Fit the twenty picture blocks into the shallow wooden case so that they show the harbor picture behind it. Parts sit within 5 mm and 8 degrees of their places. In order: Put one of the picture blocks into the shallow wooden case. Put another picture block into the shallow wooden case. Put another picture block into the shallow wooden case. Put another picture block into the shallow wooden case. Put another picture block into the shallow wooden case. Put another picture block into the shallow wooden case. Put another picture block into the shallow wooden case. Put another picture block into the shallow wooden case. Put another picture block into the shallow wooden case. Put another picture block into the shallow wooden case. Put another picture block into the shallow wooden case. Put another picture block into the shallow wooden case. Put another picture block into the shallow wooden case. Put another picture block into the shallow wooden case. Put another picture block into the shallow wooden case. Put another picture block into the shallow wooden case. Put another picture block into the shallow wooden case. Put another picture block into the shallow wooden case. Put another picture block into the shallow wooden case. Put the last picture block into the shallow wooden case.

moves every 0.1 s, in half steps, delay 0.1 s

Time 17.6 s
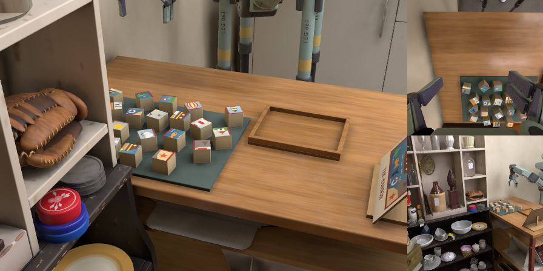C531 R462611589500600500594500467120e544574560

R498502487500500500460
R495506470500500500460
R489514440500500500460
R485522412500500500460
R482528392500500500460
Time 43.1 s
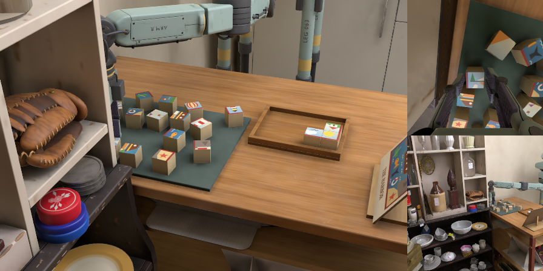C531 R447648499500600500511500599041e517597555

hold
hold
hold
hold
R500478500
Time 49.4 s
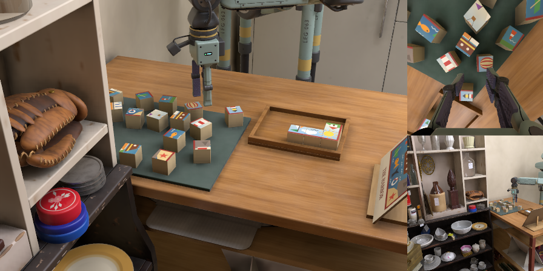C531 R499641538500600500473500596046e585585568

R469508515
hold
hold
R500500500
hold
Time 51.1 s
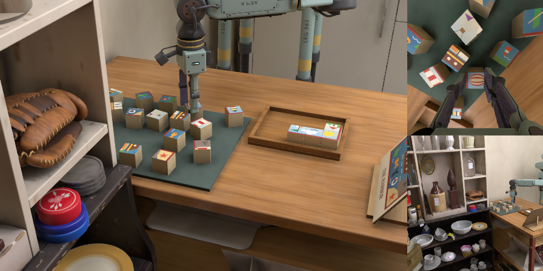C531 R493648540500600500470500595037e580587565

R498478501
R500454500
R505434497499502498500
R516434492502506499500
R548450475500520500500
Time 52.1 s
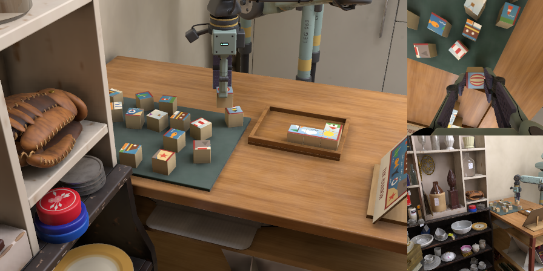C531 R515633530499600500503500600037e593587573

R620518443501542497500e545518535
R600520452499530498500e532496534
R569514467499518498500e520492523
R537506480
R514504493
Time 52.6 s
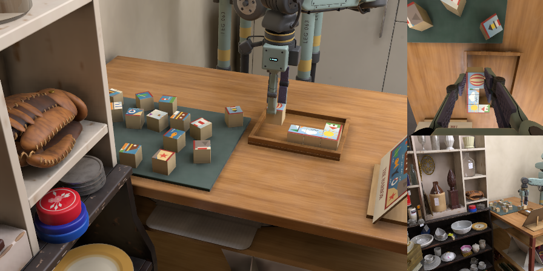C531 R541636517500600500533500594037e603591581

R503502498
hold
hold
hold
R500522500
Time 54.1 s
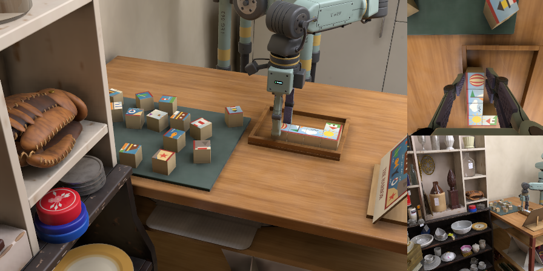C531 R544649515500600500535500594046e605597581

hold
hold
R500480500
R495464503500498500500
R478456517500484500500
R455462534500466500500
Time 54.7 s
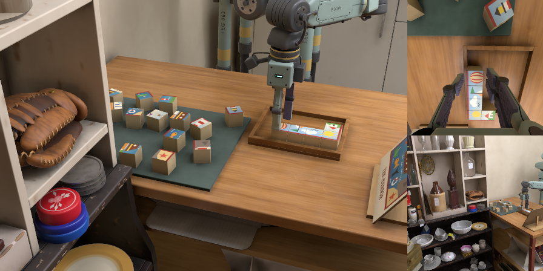C531 R544644515500600500533500594046e605595581

R426476555500446500500
R406490571500434500500
R406508571500440500500
R420518560501456502500
R445520541503474501500
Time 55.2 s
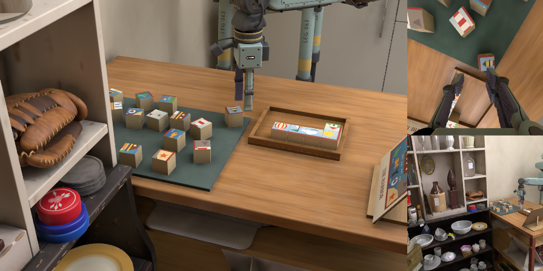C531 R526640529500600499491501600046e600586580

R469512522
R489506509
hold
R500500500
hold
hold
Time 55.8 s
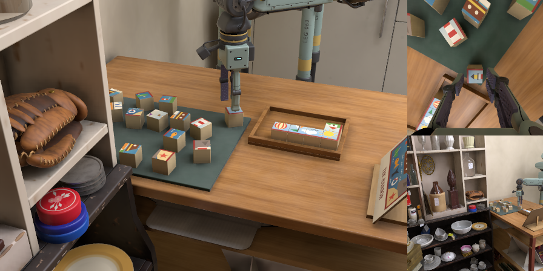C531 R518643535500600500479500598046e597585577

hold
R500518500
R500534500
R500532500
R502516499498500501486
R500506500
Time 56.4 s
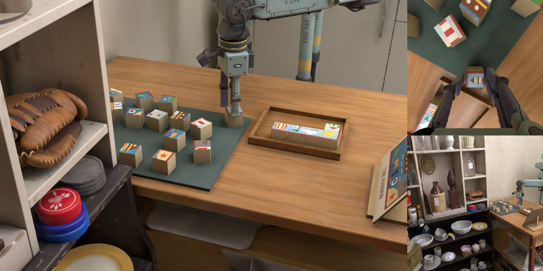C531 R518647535500600500479500598046e598588577

R497500499
hold
hold
hold
hold
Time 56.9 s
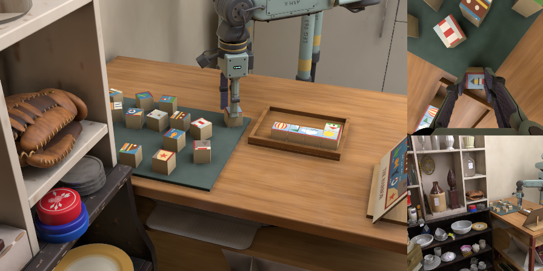C531 R517648535500600500479500598037e598588577

hold
R500478500
R500454500
R503436498500502500500
R510434493500508500500
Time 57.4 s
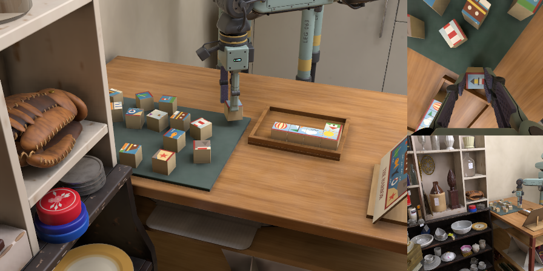C531 R517642535500600499480501598037e598586577

R523452480500526500500
R539476465502544499500
R553494453501556497500
R555504449499558498500
R555512452497552499500
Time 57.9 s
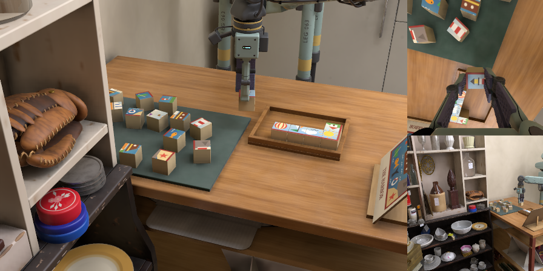C531 R526634527500600500512500599037e599586579

R546518458500538500500
R530514473500520500500
R516508485
hold
hold
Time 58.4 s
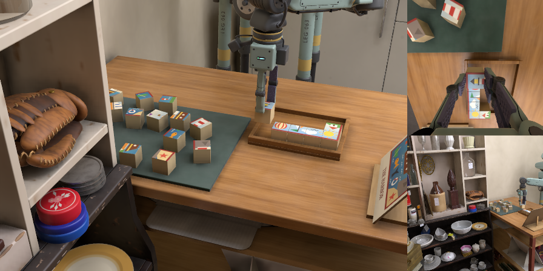C531 R535637519500600500535500594037e601591579

R500500500
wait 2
R502522499
R503542498
R503550498
R501542497
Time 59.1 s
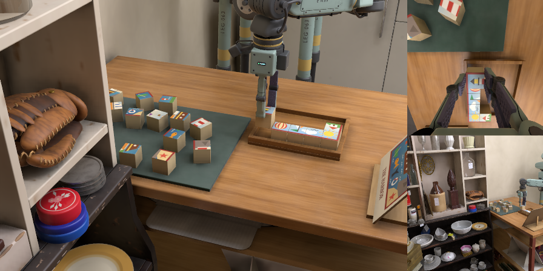C531 R535641519500600500535500594037e602593579

R499530498
R498520497
R501510497
R499504498499500498510
R500500500499500498509
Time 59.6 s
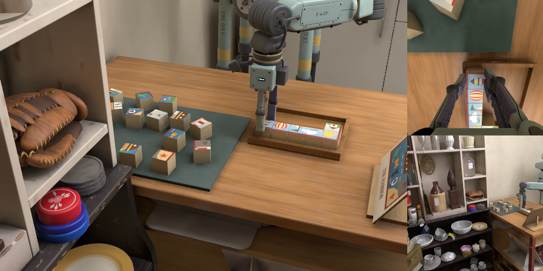C531 R535648518500600500535500594037e603597578

R500500500
hold
hold
hold
R500482500
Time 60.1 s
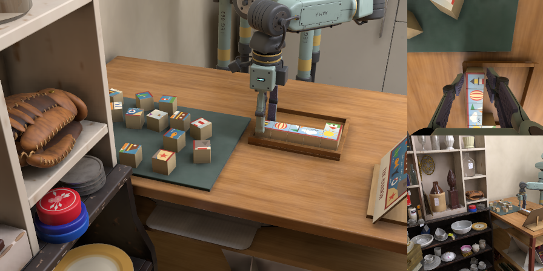C531 R535648518500600499535501594046e602597578

R494466499500498500500
R470460498500490500500
R443468497501480502500
R407476494500466500500
R382480491500456500500
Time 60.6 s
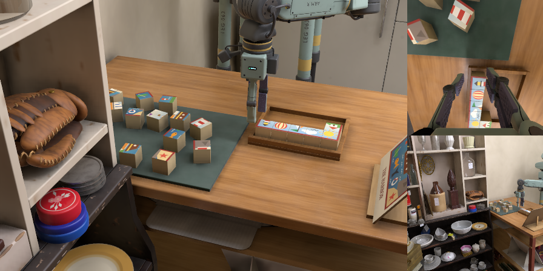C531 R527641517500600500525500597046e598593575

R368486491500452500500
R363488491500450500500
R362492490500450500500
R364494489498450501500
R368500491498450501500
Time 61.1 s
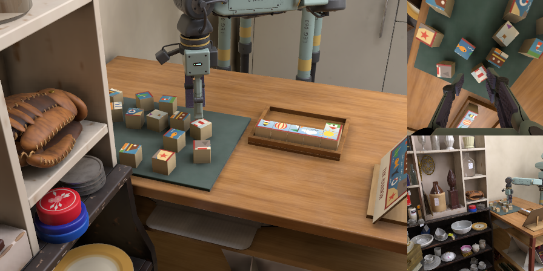C531 R493638515501600501482500598046e573586562

R365502490498450501500
R365508490498450501500
R365512490498450501500
R366516489498452501500
R368520488498454501500
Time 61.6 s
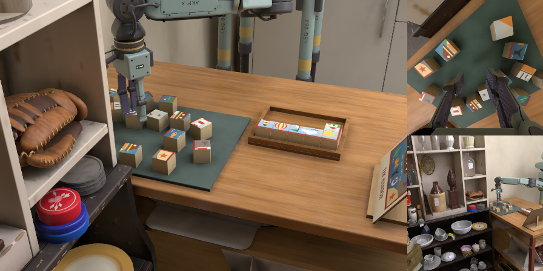C531 R458639513501600501441500581046e541586555

R378520489498462501500
R396518491498474501500
R430512495497486502500
R463508495
R490504495
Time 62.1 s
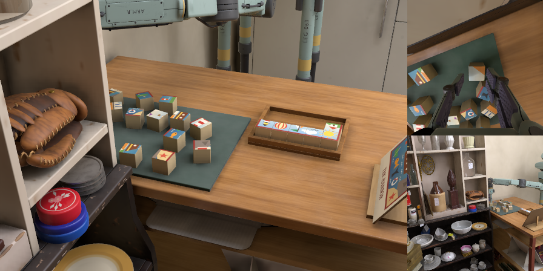C531 R433643511500600500423500564046e509591559

R498502497500500500500
hold
hold
hold
hold
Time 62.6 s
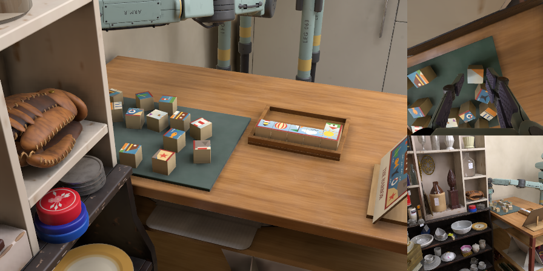C531 R432643511500600500423500564046e507592560

hold
R499518503
R499532503500502500500
R501532502
R500516500500502500486
R500504500
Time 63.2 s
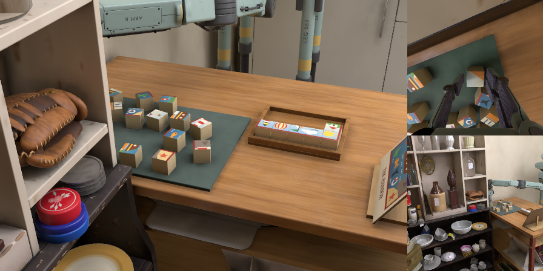C531 R432648511500600500423500564046e509594559

R499500498
hold
hold
hold
hold
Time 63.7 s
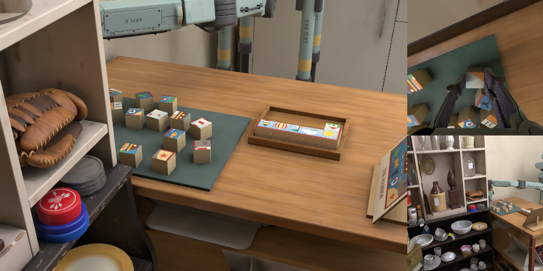C531 R432648511500600500424500565037e508594559

hold
R498478501
R500454500
R506434501
R517434501500504500500
R550454503500514500500
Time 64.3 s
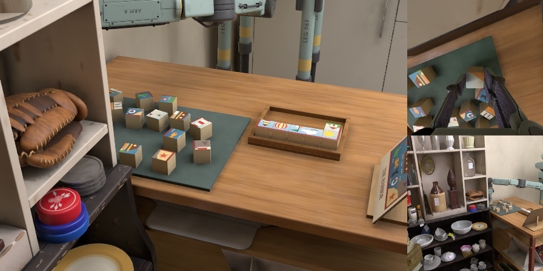C531 R432641511500600500424500565037e507591560

R586478508500524500500
R618492509500532500500
R629494511503534501500
R632494512503536501500
R637496513502538499500
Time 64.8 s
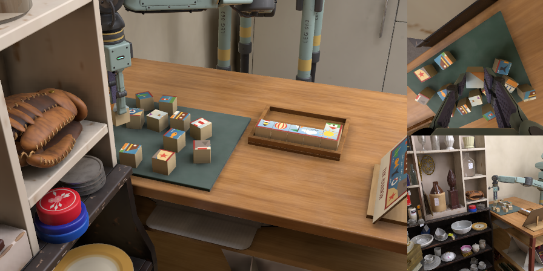C531 R454634513500600499439501579037e534584556

R635498512502538499500
R634498511503536498500
R636500511503536498500
R637502513502538499500
R636504514502538499500
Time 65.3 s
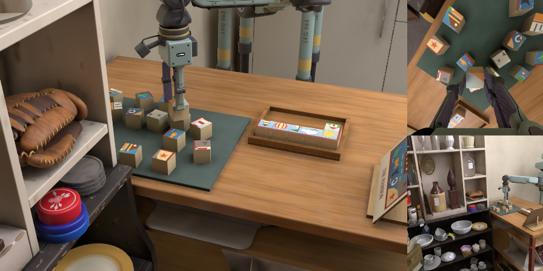C531 R489633516500600499468501595037e567583561

R636504511502538499500
R634504511502536499500
R634506511502536499500
R635508512502536499500
R637510513502538499500
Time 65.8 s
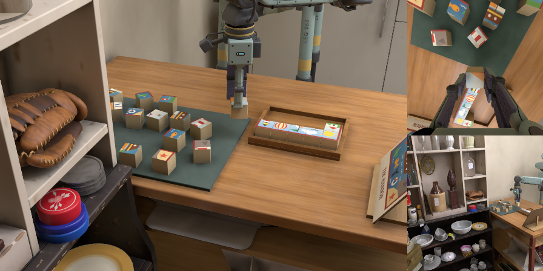C531 R523634519500600499500501600037e594587574

R632510512500536500500
R629510511499534498500e563514571
R621510509499528498500e551496571
R599508509502518499500e536490558
R568506506502510499500e521496536
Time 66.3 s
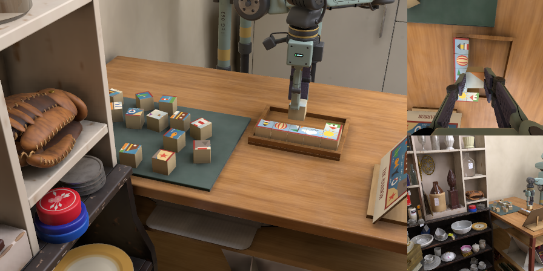C531 R554636522500600499529501596037e612591592

R535504503e511504517
R514502500
hold
hold
hold
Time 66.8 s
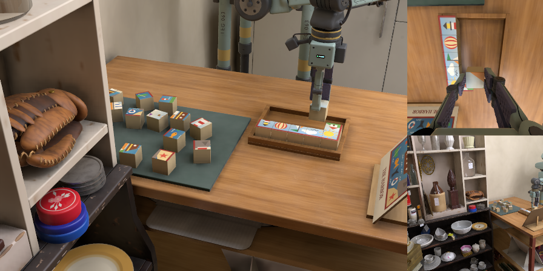C531 R567637523500600500535500594037e616591598

hold
R500520500
R500540500
R502548499
R503542498
R503528498
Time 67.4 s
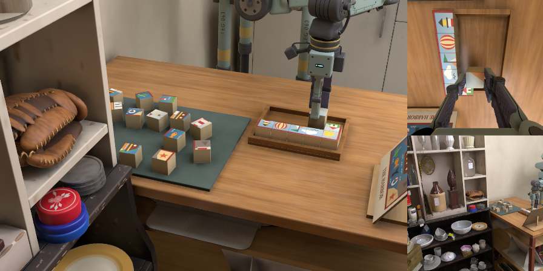C531 R567642523500600500535500594037e616594597

R502518499
R503510501
R501506502500500500517
hold
R500500500
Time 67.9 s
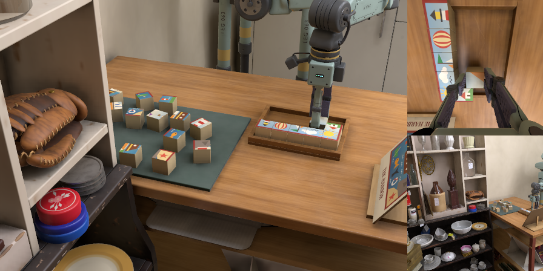C531 R568648522500600500535500594037e617597598

hold
hold
hold
R500500500497500502500
R501498502478500507500
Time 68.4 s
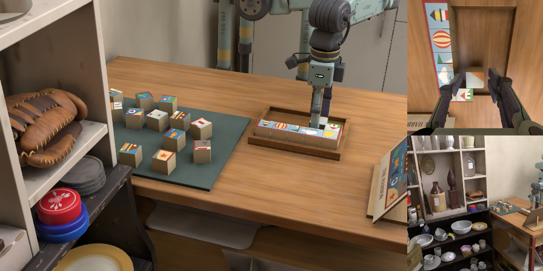C531 R568648522500600500535500594054e617597598

R502494503459500515500
R500498500452500517500
R496504491458500516500
R490506478473500510500
R488502467
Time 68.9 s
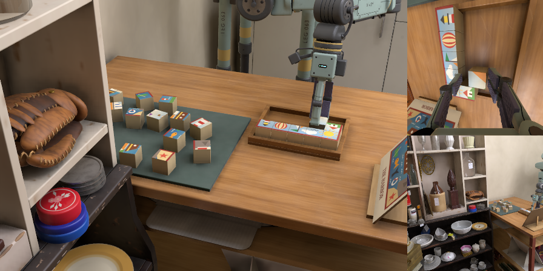C531 R567648522490595470533532589054e625605613

R489502472
R495502484
R499500496
hold
hold
